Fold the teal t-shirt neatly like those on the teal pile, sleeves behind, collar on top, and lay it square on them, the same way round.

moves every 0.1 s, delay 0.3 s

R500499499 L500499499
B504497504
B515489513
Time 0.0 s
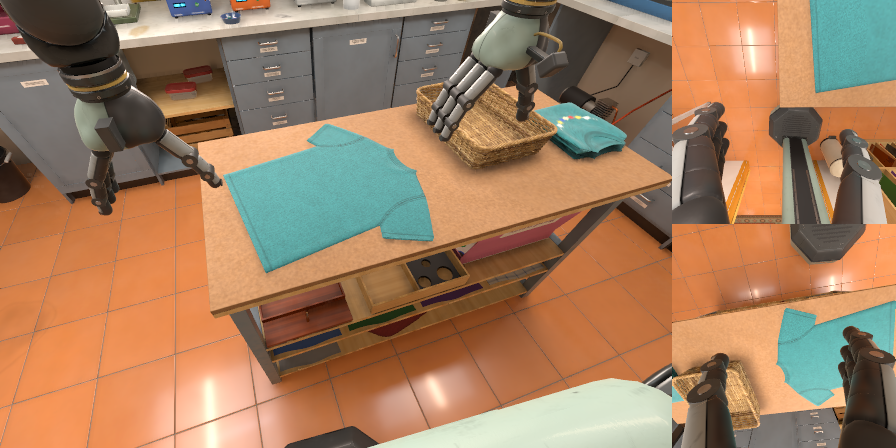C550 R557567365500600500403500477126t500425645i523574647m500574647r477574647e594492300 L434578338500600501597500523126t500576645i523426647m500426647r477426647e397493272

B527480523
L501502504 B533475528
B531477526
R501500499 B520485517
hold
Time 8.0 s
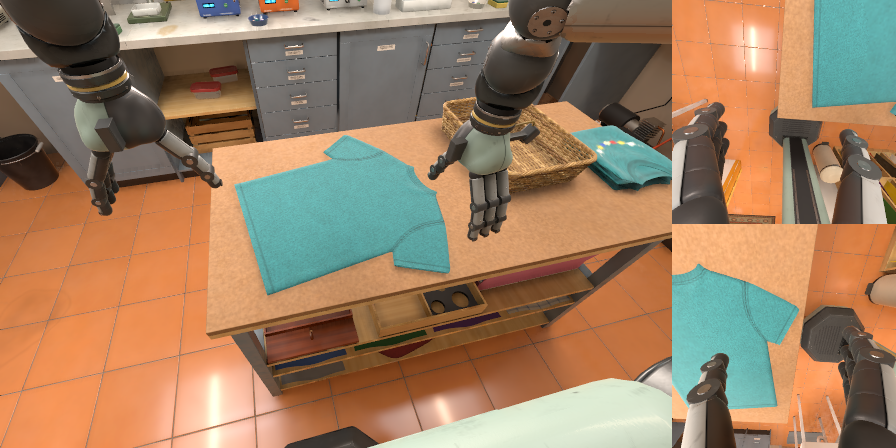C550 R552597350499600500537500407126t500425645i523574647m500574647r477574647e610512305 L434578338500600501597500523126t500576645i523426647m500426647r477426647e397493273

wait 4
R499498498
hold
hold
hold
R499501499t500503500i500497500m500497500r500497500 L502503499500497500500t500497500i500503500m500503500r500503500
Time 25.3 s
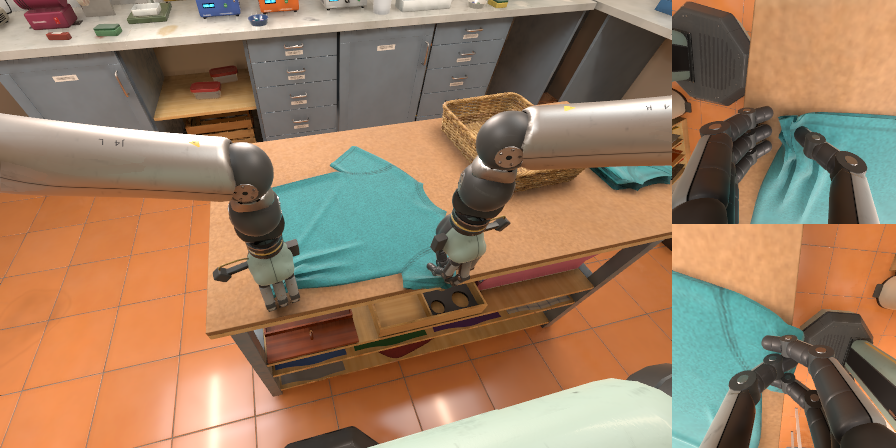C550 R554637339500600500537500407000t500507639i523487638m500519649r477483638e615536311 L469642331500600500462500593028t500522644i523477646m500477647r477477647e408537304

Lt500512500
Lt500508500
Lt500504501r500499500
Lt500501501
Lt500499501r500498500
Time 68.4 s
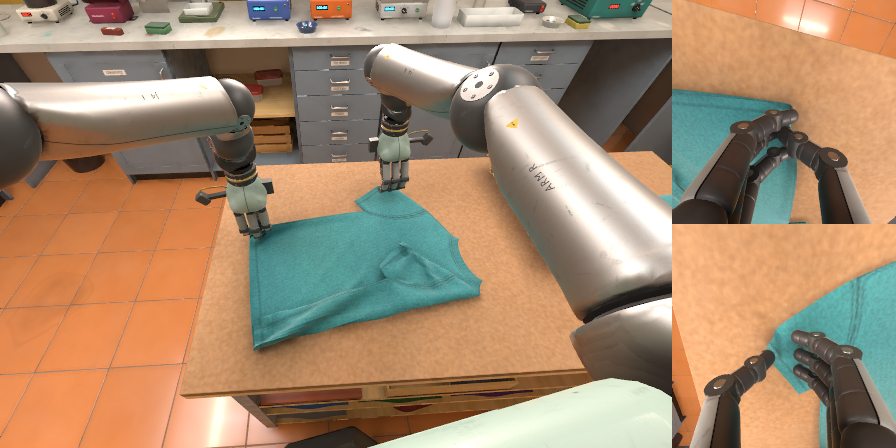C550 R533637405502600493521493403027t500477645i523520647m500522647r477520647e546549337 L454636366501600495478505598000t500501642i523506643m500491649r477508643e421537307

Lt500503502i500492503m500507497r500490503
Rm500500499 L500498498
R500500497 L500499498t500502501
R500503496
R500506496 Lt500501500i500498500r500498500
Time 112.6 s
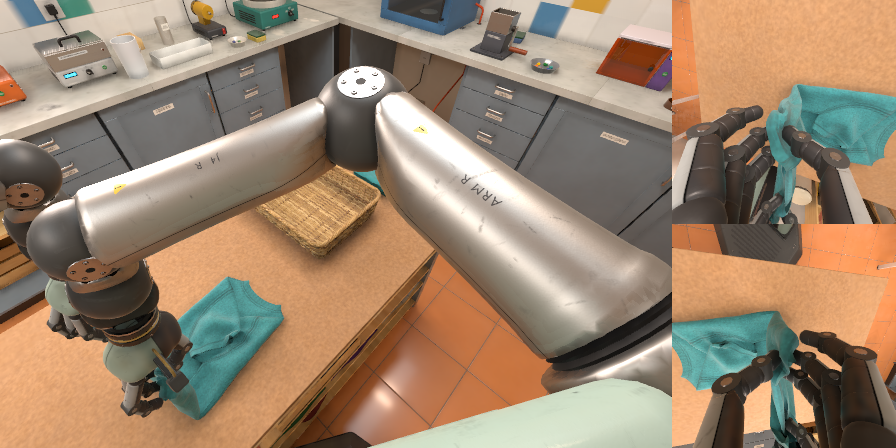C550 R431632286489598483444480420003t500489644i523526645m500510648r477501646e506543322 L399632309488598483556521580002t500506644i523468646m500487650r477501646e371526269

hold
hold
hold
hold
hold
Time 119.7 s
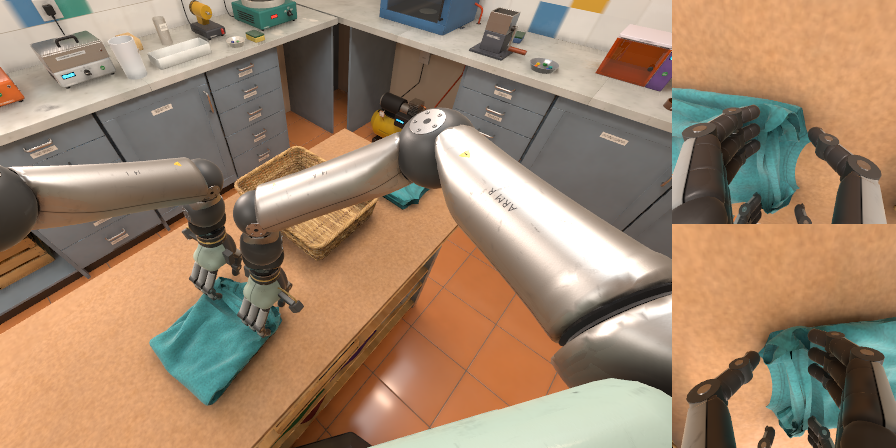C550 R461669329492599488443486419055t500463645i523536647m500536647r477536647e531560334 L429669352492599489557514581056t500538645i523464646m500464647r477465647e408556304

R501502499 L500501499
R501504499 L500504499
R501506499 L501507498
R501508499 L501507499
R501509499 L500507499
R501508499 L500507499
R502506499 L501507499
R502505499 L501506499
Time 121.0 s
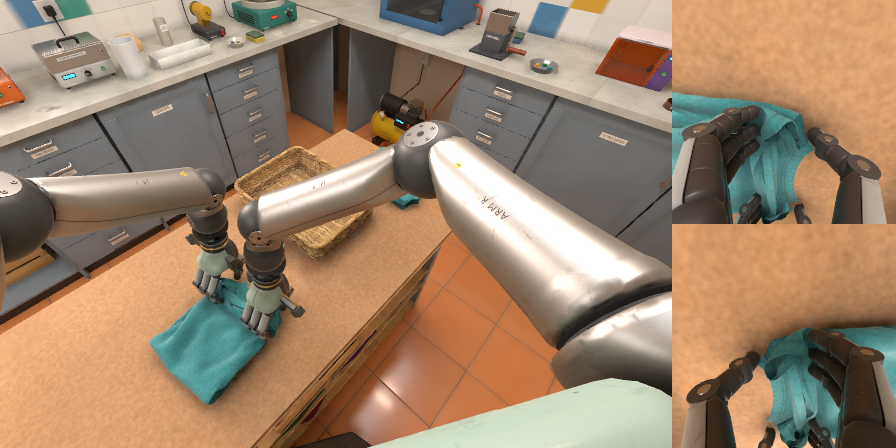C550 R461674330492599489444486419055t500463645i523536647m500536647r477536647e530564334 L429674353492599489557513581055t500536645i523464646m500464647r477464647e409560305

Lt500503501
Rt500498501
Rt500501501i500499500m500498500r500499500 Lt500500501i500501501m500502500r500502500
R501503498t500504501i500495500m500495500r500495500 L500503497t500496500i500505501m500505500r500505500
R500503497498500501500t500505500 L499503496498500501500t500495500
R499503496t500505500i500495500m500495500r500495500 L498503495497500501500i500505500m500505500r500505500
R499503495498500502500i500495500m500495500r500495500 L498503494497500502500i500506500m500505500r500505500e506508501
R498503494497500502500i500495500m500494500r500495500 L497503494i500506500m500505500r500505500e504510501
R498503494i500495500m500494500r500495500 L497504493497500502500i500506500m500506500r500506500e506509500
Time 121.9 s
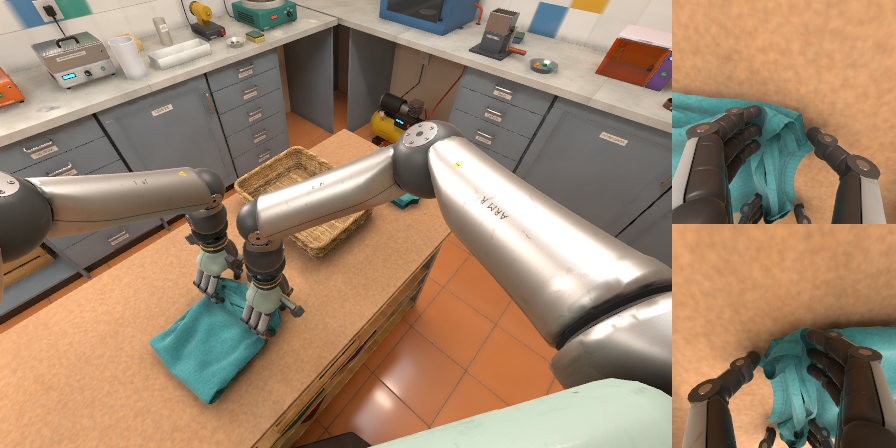C550 R461674330492599489443486419052t500463645i523533647m500534647r477533647e530564333 L429674353492599489557513581052t500536645i523467647m500466647r477466647e409560305

R497504493497500502500i500495500m500494500r500495500 L497504493497500502500t500495500i500506500m500506500r500506500e508508502
R497504493497500502500i500495500m500494500r500495500 L496504492497500502500i500506500m500506500r500506500
R497504493496499502500t500501500i500495500m500494500r500495500 L496504493497500502500i500506500m500506500r500506500
R497504492t500501500i500494500m500494500r500494500 L496504493496500502500i500506500m500506500r500506500
R497505492497500502500t500501500i500494500m500494500r500494500 L496505493i500506500m500506500r500506500
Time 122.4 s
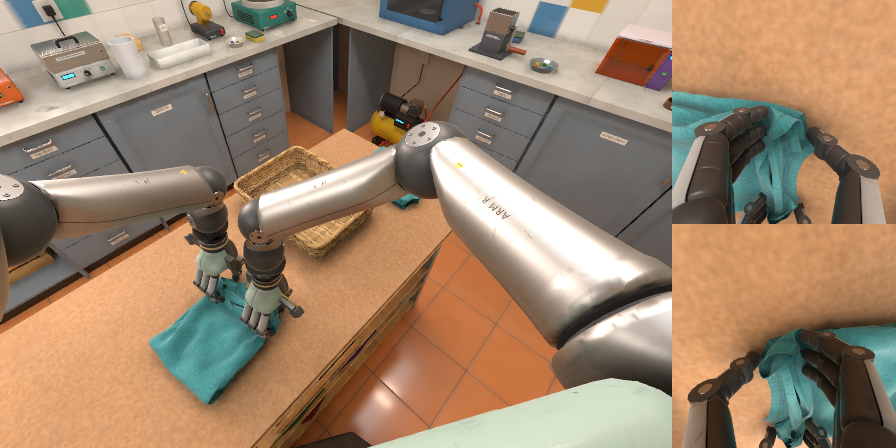C550 R460674329490599487443484419046t500463645i523527647m500527647r477527647e530564334 L428674352490599487557516581045t500536645i523474647m500473647r477471647e409561305

R497505492496500502500t500501500i500494500m500494500r500494500 L496505492497500502500i500506500m500506500r500506500
R497505492496500502500t500501500i500494500m500494500r500494500 L495505491496500503500t500499500i500507500m500506500r500506500
R497506492496500502500t500501500i500494499m500493499r500494499 L495505492i500507500m500506500r500507500
R497506492496500503500t500501500i500494499m500493499r500494499 L495506492496499502500t500499500i500507499m500506499r500507499
R497506492t500501501i500494500m500494500r500494500 L495506492t500499500i500507499m500506499r500507499
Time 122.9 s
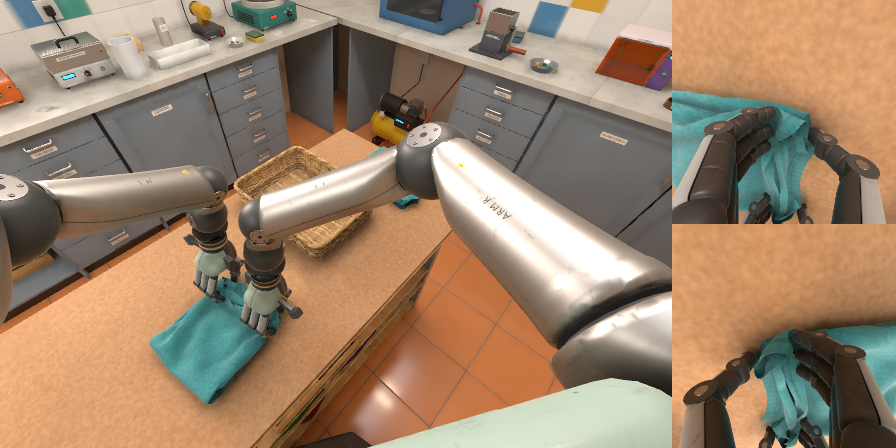C550 R459674328489598485444481420044t500458645i523519647m500520647r477520647e530565334 L427673351489598485556519580038t500536645i523482647m500481647r477479647e410561305

R497506493496499502500t500502501m500494500 L496506492497500502500t500499500i500507499m500506499r500507499
Rt500502501i500495500m500495500r500495500 L496506493t500499500i500506500m500505500
R498507495496500502500t500502501i500494500m500494500r500494500 Lt500499500i500505500m500505500r500505500
Rt500502501i500494500m500494500r500494500 Lt500499500i500506500m500505500r500505500
Rt500502501i500494500m500494500r500495500 Lt500499500i500506499m500505500r500505500
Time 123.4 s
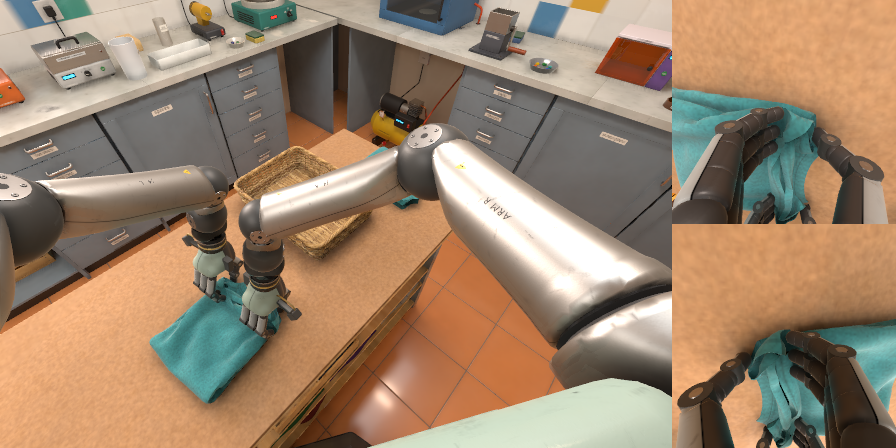C550 R458673327488598483444479420042t500452644i523511647m500512647r477512647e530565334 L426673349488598483556521580034t500540645i523491647m500489646r477487647e410561306

Ri500494499m500493499r500494499 Lt500499501m500505500r500506500
Ri500495500m500494499r500494500 Lm500505500r500506500
Rt500505500i500498499m500497498r500498499 Lm500505500r500506500
Rt500515500i500495497m500494497r500495497 Lt500495500i500502499m500502499r500502499
Rt500524498i500491495m500491495r500492495 L498507496t500486499i500506498m500505497r500506497
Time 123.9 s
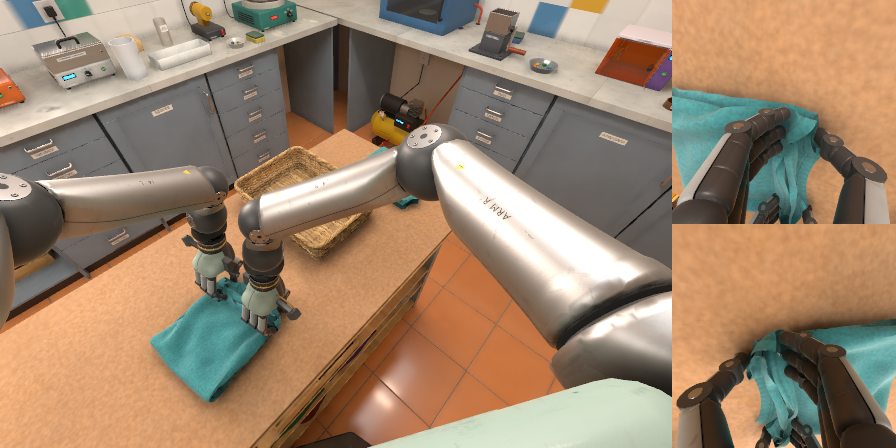C550 R458673327488598483444479420036t500450644i523504647m500505647r477505647e530565334 L426673349487598483556521580030t500543644i523498647m500495647r477493647e410561306

Rt500527497i500491495m500490495r500491495 Lt500477496i500510495m500509494r500509494
Ri500493497r500493497 Lt500476496i500510495m500509495r500510495
Rt500520497i500495498m500494498r500494498 Lt500478495m500508496r500508496
Rt500514498r500495500 Lt500485497m500507498r500507498
Rt500512498i500498500 Lt500487497
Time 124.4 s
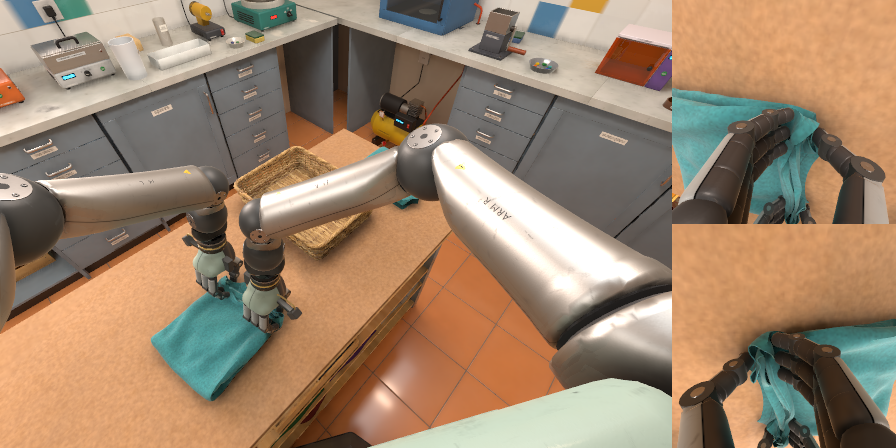C550 R458674327488598483444479420017t500461644i523495643m500495643r477496643e530565334 L426673349488598483556521580019t500537644i523503645m500501645r477500645e410561305

Rt500512498
Rt500512497 Lt500487496
hold
Rt500512497
hold
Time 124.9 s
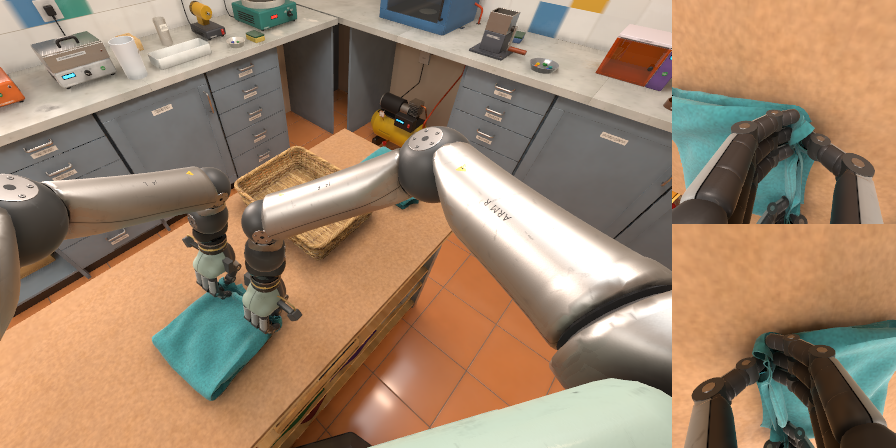C550 R458674326486597481444477420003t500473643i523490641m500494643r477491642e531566334 L426674348487597481556523580004t500525642i523507643m500504644r477507643e412562306

Rt500515495i500498499m500494497r500497498 Lt500485496i500505498m500508497r500505498
R501501498500500499500t500517494i500497498m500493496r500496497 L499501498500500500500t500482494i500506497m500509495r500507497
R502499499501500499500t500518494 L500499499501500499500t500481494m500510495
R501499499501500499500m500492496
R500499498 Lt500482493r500506496
R500500497 L499500497t500481493
R500500496499500501500 L499501496499500501500
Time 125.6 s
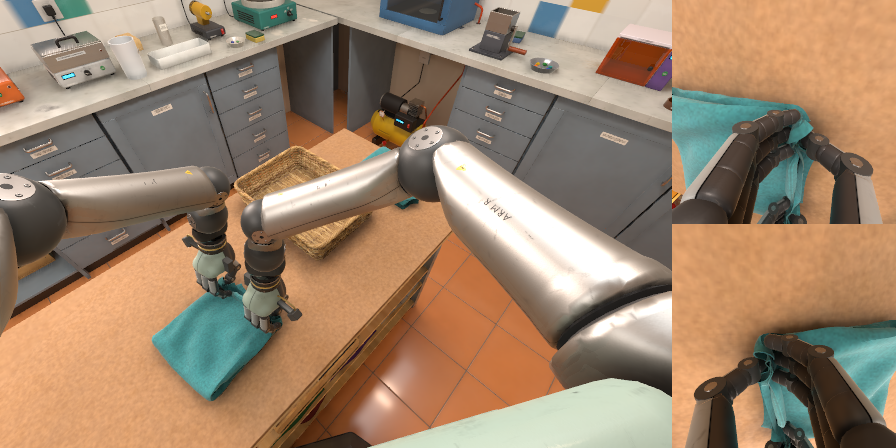C550 R459674326487597482444478420002t500475643i523489641m500495644r477490641e531565333 L426673348488597482556522580003t500524643i523508643m500503645r477507643e411561305

R499501496t500516494 L499501496
R499501497499500501500 L498501496499500501500
R499501496498500501500 L497502496499500501500
R499501496e499500499 L498502495498500502500
R499502496499500501500e496500500 L498502495
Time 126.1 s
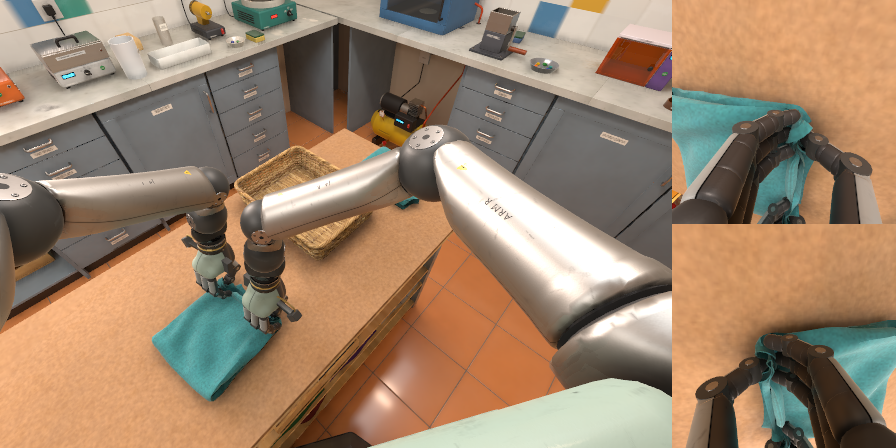C550 R458674325487597482444477420002t500476643i523488640m500496644r477489641e532566333 L426673348487597481556523580003t500524643i523508643m500503645r477508643e411561305

R499502496499500501500e497502500 L497502495
R498501496e499504499 L496502494499500501500
R498501496499500501500e499504499 L496503494498500501500
R499502496498500501500 L497503495
R499502497 L497503495499499502500
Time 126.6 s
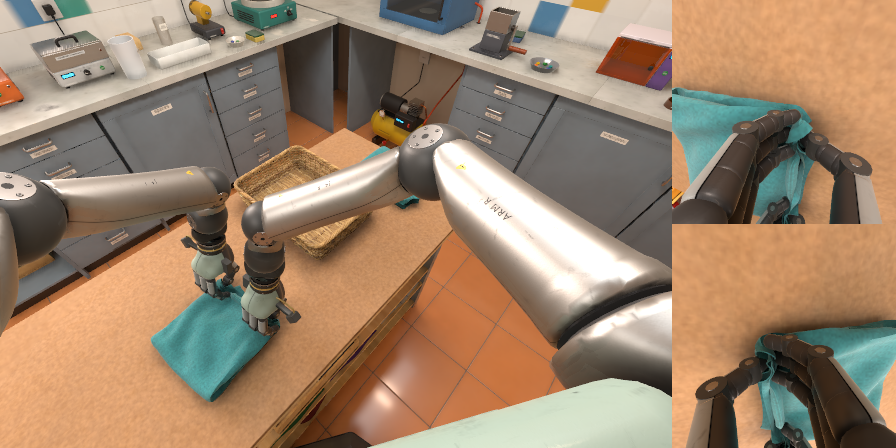C550 R457674324485597479445475421002t500476643i523488640m500496644r477489641e531565333 L425673347486597480556525579003t500524643i523508643m500503645r477508642e411561305

R499502497
L498503496499500501500
hold
hold
hold
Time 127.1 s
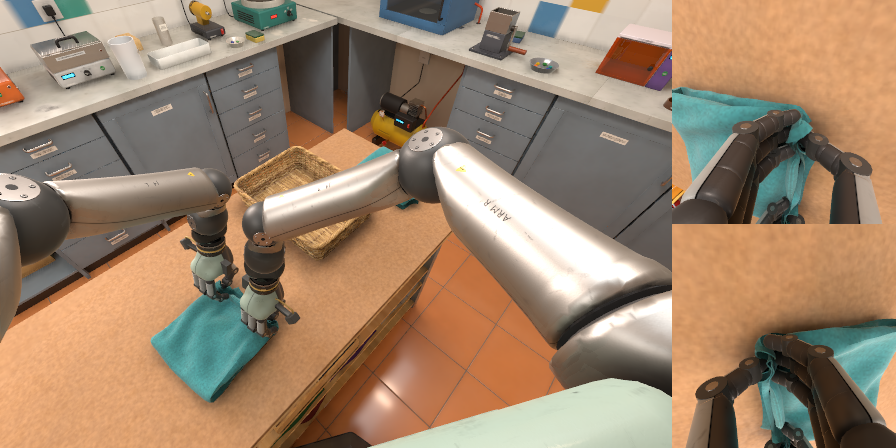C550 R457674323484596478445473421002t500476643i523488640m500496644r477489641e531566333 L424674346485596478555526579003t500523643i523508643m500503645r477508642e412562305

R500498498 L498499497
R500494498 L498496497
R501491498 L499493498
R501490498 L499490498500500500500
R500490498501500499500t500516494 L500489498501500499500
R499489498 L500489497
R499488498501500499500 L499489497501500500500
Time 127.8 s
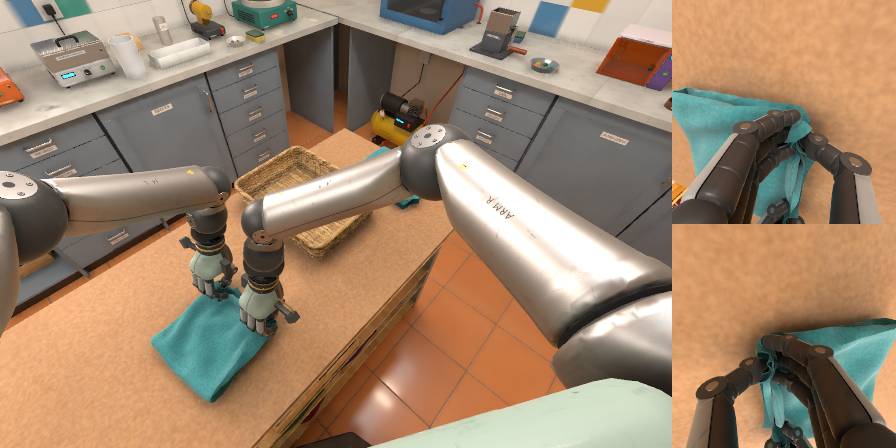C550 R457672323484596478445473421002t500477643i523488640m500496644r477489641e533565333 L425672346484596478555527579003t500523643i523508643m500503645r477508642e412561305

R500489498501500499500 L499489497501500500500
R499490497 L499489497501500499500
R500491497501500500500 L499490497
R501494498
hold
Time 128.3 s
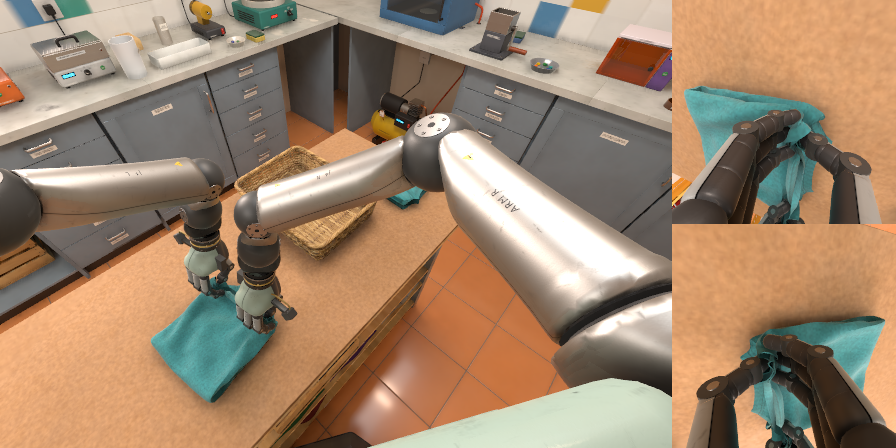C550 R457667322486597479445475421002t500477643i523488640m500497645r477489641e532561334 L424667345485597479555525579003t500523643i523509643m500502645r477508642e408556304

L501499499
hold
R500500498
R499501497499500501500 L499501497499500501500
R498503496497500502500 L498503495497500502500
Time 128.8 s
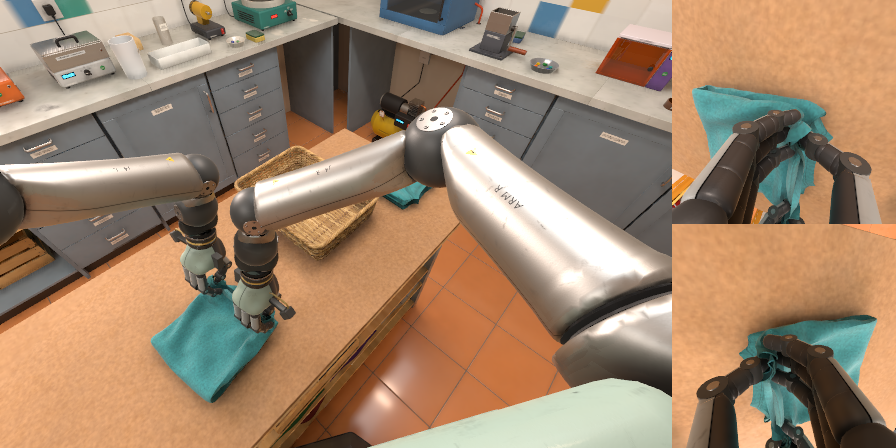C550 R456664322486597480445475420002t500477643i523488640m500497645r477489641e532560334 L424664344486597480556525579003t500523643i523509643m500502645r477508642e406555303

R498505495496500502500 L498504495496500503500
R498505495496500503500 L498505495497500503500
R498505495497500503500 L498505495497500503500
R499505495497500503500 L498505495497499503500
R499504496 L499503496
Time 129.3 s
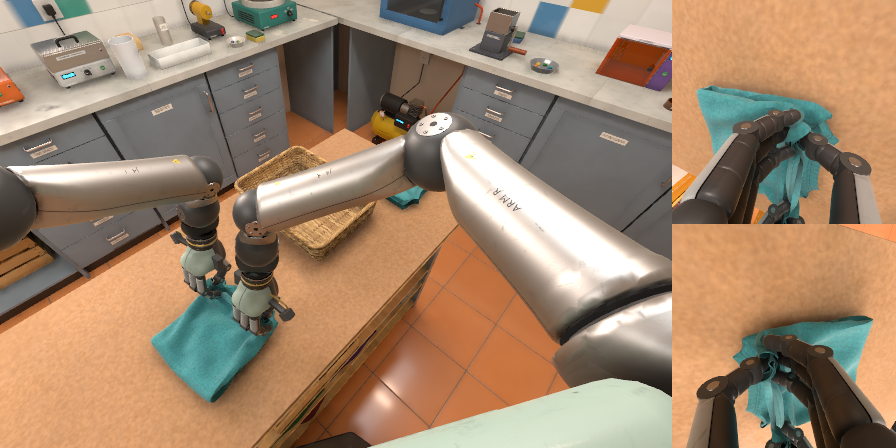C550 R455666320484596476445471421002t500477643i523488640m500497645r477489641e533562334 L423665343484596476555529578003t500523643i523509642m500502645r477508642e409556305

R500502498 L500502497499500500500
hold
L500500499
hold
hold
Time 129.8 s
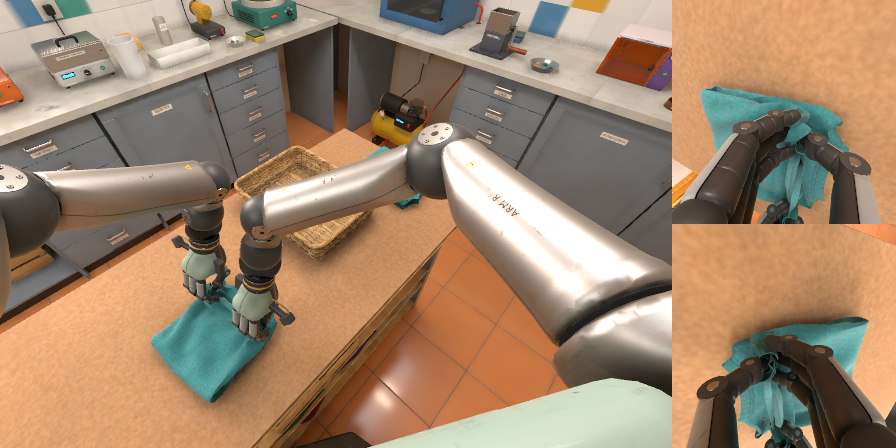C550 R454668319480594472447466423002t500477643i523488640m500497645r477489641e534565334 L422668341481594472554534577003t500522643i523509642m500502645r477508642e412559305

Rt500515494r500498499 Lt500483493i500504497m500511494r500505497
Rt500509497i500511504m500501499r500509503 Lt500489496i500493501m500500498r500494501
R501500499t500497500i500526506m500521502r500527506 Lt500503500i500478504m500482501r500477504
Rt500487502i500538506m500534502r500540505 L500500499t500513502i500465504m500469501r500465504
R500500499t500484503m500532501r500532503 Lt500517503i500463503m500472501r500469503
Rt500488502i500522501r500522500 Lt500513502i500475501m500477500r500477501
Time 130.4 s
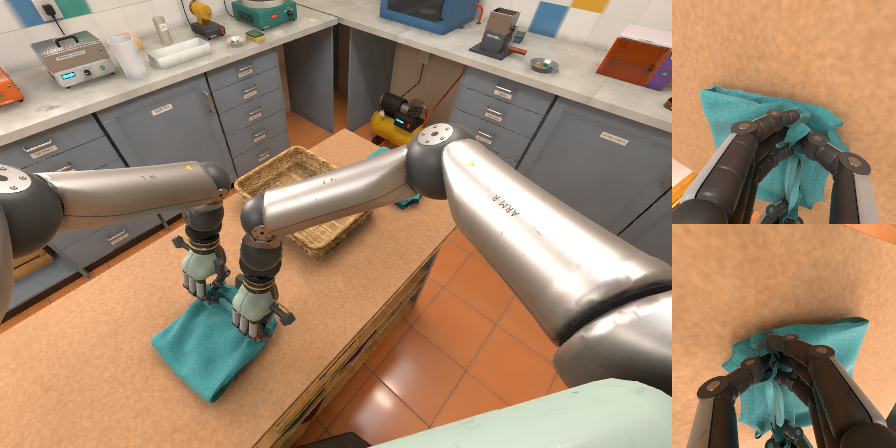C550 R454668319480594472446466423003t500479642i523492642m500499645r477494642e534565334 L422668342481594472554534577004t500521642i523505643m500500645r477505643e412559306

Rt500494501i500514500r500512500 L501499498t500506501m500488500r500487500
Rr500506500 Lm500494500
Rm500501500
hold
hold
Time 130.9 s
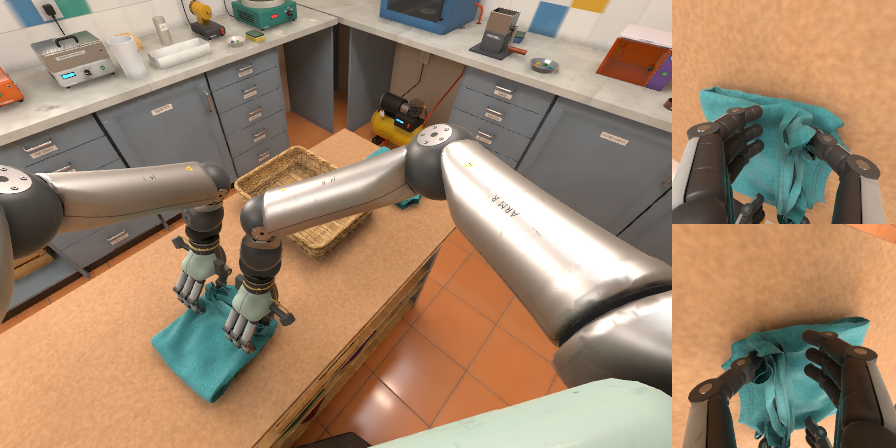C550 R454669319480594472446466423050t500465645i523531647m500533646r477532646e534565334 L422669341481594472554534577051t500535645i523467647m500467646r477468647e412559306

R501499500 L501499499
L501499500
R502500500501500499500 L501499500501500500500
L502500499502500499500
R501500500502500499500 L502500500
R501499501502500499500 L501499500502500499500
R502499501502500499500 L502499500502500499500
